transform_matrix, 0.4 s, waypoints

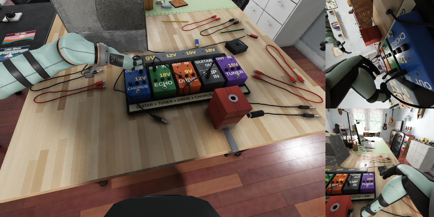R 440 -372 270, 18 62 -76, 96 -27 0, 81, tips 13 -10 103, 18 89 104, 3 90 105. L 617 74 121, 75 -42 -51, 49 87 0, 13, tips 14 -21 90, 14 -58 92, 5 -36 62. Base. Head -1 44. Camera 192 -3 473, 54 -2 -84, -2 -100 1
right matrix: 0.209 0.962 0.175 0.440 0.735 -0.273 0.621 -0.372 0.645 -0.001 -0.764 0.270; gripper: 0.081; thumb: 0.013 -0.010 0.103; index: 0.018 0.089 0.104; middle: 0.003 0.090 0.105
left matrix: -0.443 0.493 0.749 0.617 0.254 0.870 -0.422 0.074 -0.860 0.004 -0.511 0.121; gripper: 0.013; thumb: 0.014 -0.021 0.090; index: 0.014 -0.058 0.092; middle: 0.005 -0.036 0.062
base: 0.000 0.000 0.000
head: -0.024 0.769

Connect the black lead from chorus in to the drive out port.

right matrix: 0.209 0.962 0.175 0.440 0.736 -0.273 0.620 -0.372 0.644 -0.001 -0.765 0.270
left matrix: -0.444 0.495 0.747 0.580 0.255 0.869 -0.424 0.095 -0.859 0.002 -0.512 0.193; gripper: 0.014; thumb: 0.014 -0.020 0.090; index: 0.014 -0.058 0.091; middle: 0.005 -0.037 0.062
